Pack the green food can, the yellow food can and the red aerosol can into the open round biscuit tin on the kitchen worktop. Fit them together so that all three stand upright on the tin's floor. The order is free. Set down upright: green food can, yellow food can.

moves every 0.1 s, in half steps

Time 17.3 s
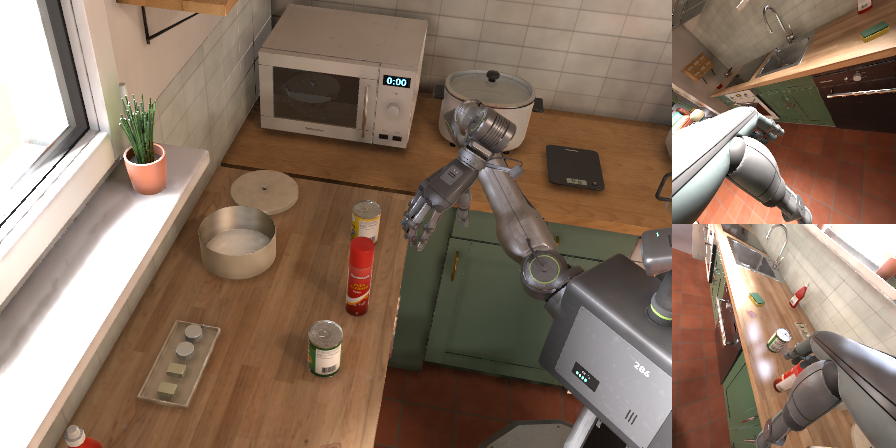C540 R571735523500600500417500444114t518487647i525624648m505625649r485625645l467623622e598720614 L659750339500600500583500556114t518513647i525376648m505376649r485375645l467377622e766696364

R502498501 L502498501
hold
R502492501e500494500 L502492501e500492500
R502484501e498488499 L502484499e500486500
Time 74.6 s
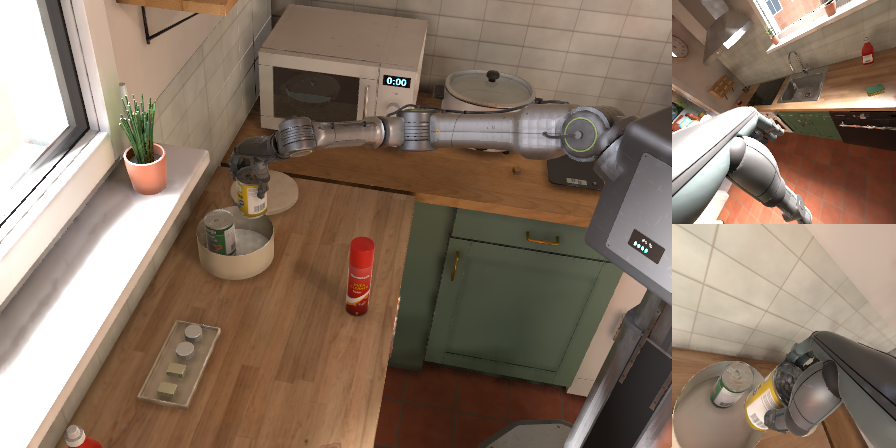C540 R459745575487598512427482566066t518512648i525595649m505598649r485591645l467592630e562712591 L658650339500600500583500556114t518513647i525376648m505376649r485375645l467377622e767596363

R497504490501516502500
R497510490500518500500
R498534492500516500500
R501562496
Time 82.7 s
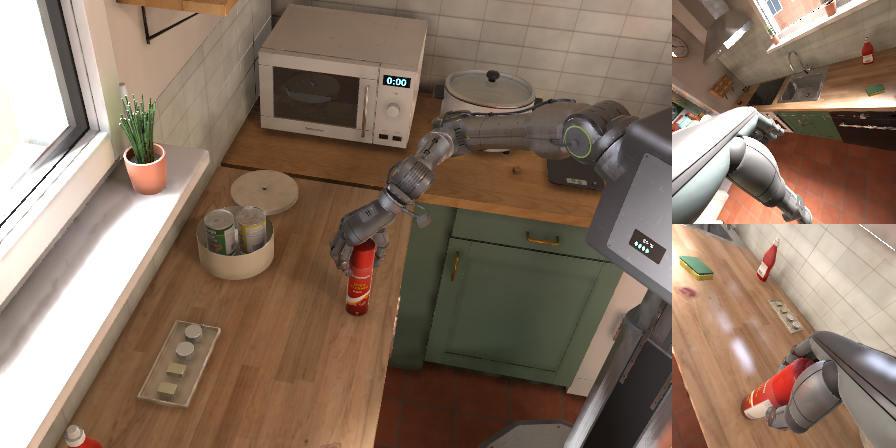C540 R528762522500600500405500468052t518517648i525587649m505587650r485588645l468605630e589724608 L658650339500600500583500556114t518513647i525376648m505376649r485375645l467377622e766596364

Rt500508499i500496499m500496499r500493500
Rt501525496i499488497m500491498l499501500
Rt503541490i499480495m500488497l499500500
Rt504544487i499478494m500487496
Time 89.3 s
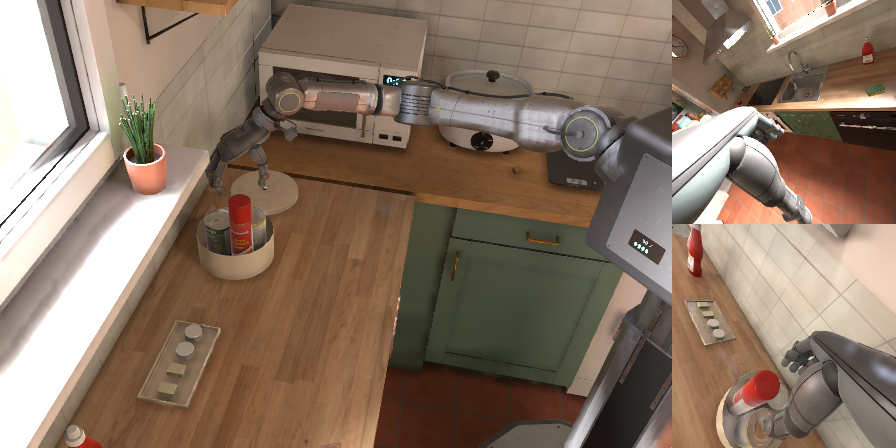C540 R457735563500600501406500467082t518505648i525606649m504605649r485606644l468615626e560696596 L658650339500600500583500556114t518513647i525376648m505376649r485375645l467377622e767596363

R527470625
R527484632498500501500l499502499
R526492621l499501500
R523494604
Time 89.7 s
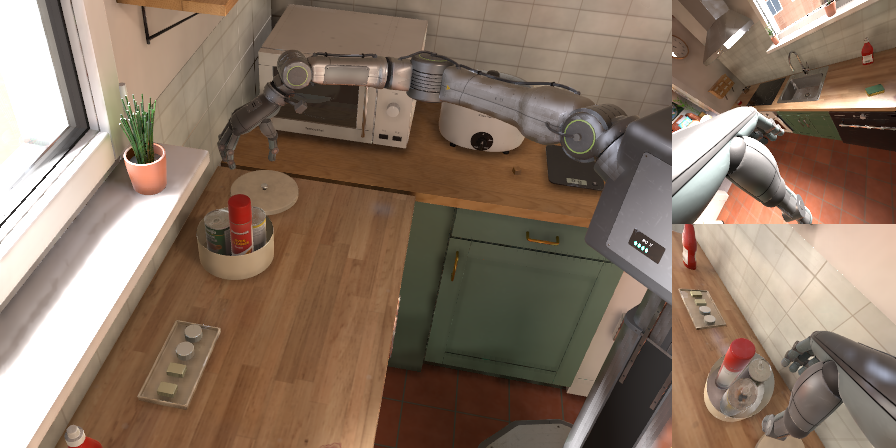C540 R461733586500600500406500467082t518505648i525606649m504605649r485606644l467614627e568685607 L658650340500600500583500556114t518513647i525376648m505376649r485375645l467377622e767596363

R518494578l500501500
R513494554l500499501
R510496528l500498501
R508496512l500498501
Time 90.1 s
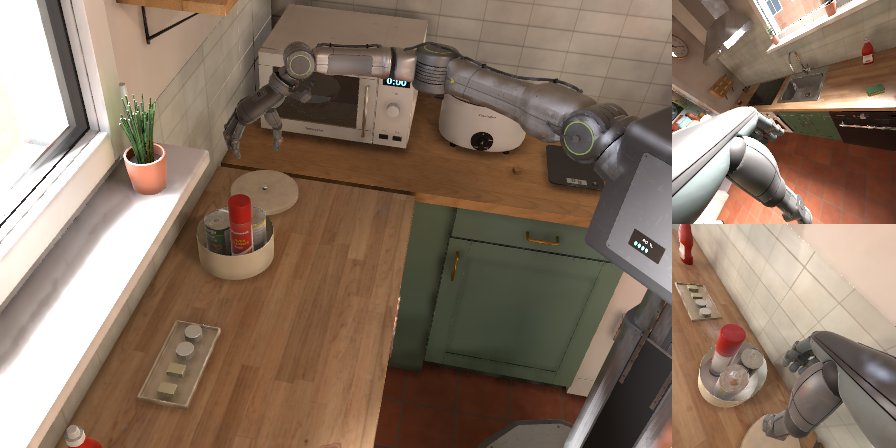C540 R463732594500600500406500467082t518505648i525606649m504605649r485606644l467614627e571681610 L658650339500600500583500556114t518513647i525376648m505376649r485375645l467377622e766596363

Rl500498501
Rl500498501
Rl500498501
Rl500498501
Rl500497501
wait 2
R505496496
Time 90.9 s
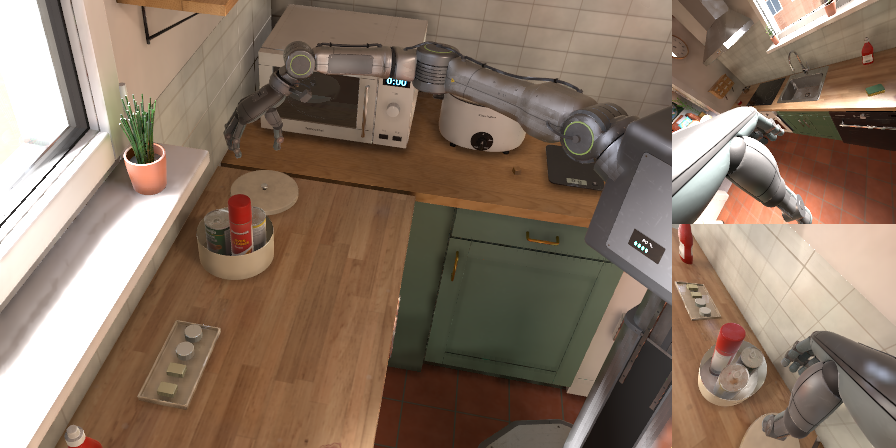C540 R463732595500600500406500467082t518505648i525606649m504605649r485606644l467608629e571680611 L658650339500600500583500556114t518513647i525376648m505376649r485375645l467377622e766596363

hold
hold
hold
hold
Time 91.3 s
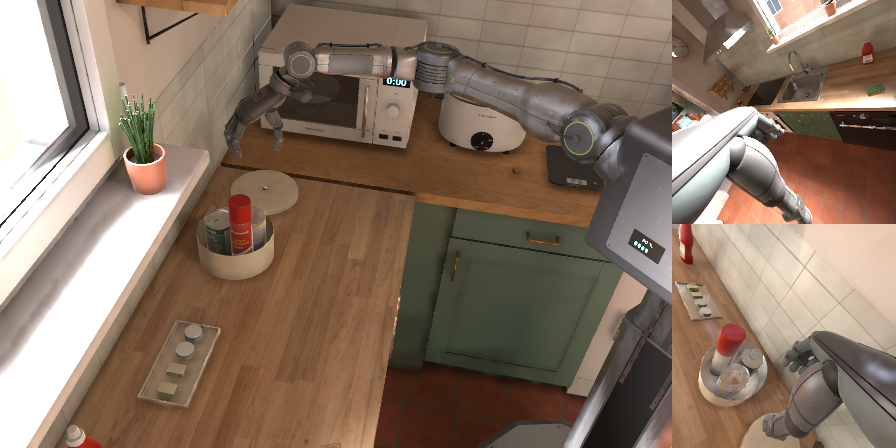C540 R463732594500600500406500467082t518505648i525606649m504605649r485606644l467608629e571680611 L658650339500600500583500556114t518513647i525376648m505376649r485375645l467377622e766596363

hold
hold
hold
hold
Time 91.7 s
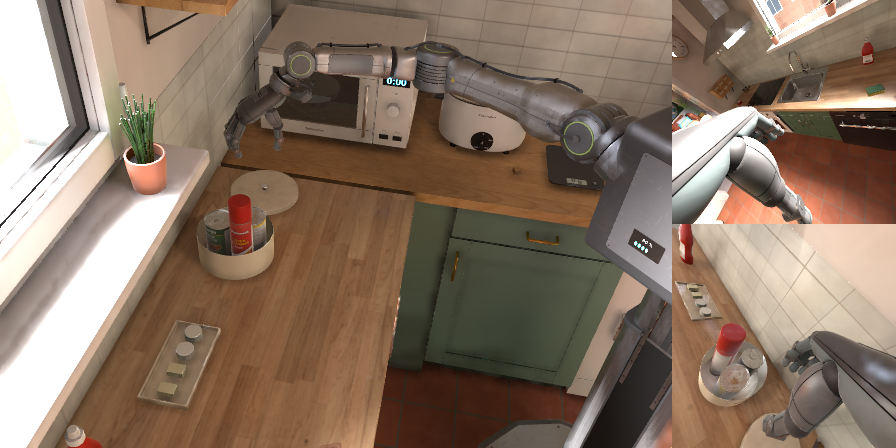C540 R463732594500600500406500467082t518505648i525606649m504605649r485606644l467608629e571680611 L658650339500600500583500556114t518513647i525376648m505376649r485375645l467377622e766596363

hold
hold
hold
hold
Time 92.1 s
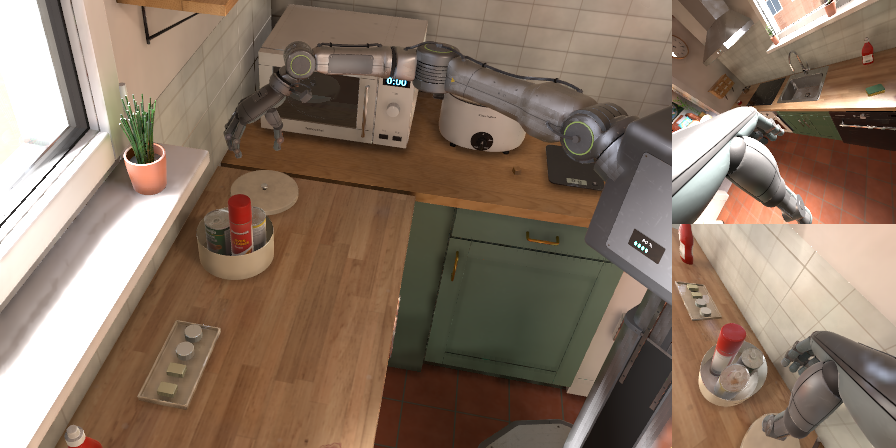C540 R463732594500600500406500467082t518505648i525606649m504605649r485606644l467608629e571680611 L658650339500600500583500556114t518513647i525376648m505376649r485375645l467377622e766596363

done
